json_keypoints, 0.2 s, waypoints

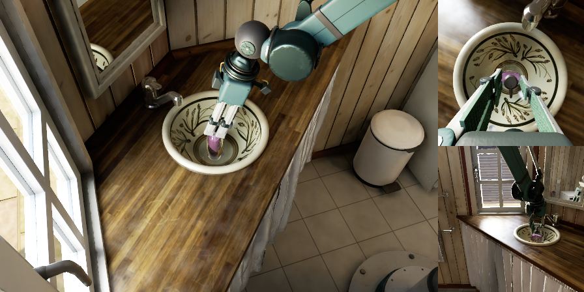R 719 -532 34, 26 -10 -96, -34 -94 0, 47. Camera 937 168 879, -19 -58 -79, -95 30 0
{"arm": {"points": [687.8, -520.3, 149.5, 730.5, -500.4, 34.2, 707.6, -563.3, 34.3]}}

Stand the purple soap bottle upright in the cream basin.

{"arm": {"points": [687.8, -520.6, 149.7, 732.3, -495.2, 34.4, 705.7, -568.3, 34.3]}}
